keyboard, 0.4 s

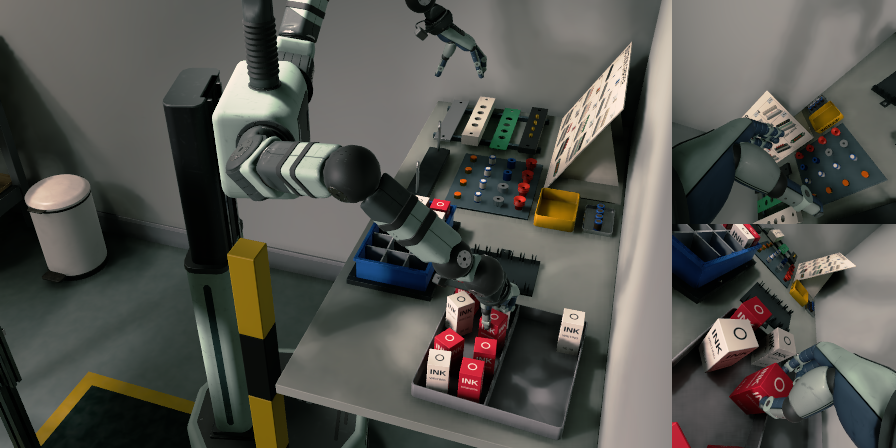R 271 991 1058, -1 100 0, 61 0 79, 22, tips 13 16 104, 12 63 105, 5 37 55, -8 34 49. L 264 731 1609, 0 100 0, -100 0 10, 81, tips 13 10 103, 18 -89 104, 3 -89 105, -11 -90 102. Base. Camera 1076, -2 58 81, 100 3 0

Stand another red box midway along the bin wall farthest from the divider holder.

R> r64 x14 thumb 0 8 -2 index 1 -7 -2 middle 0 1 -1 ring 0 1 -1
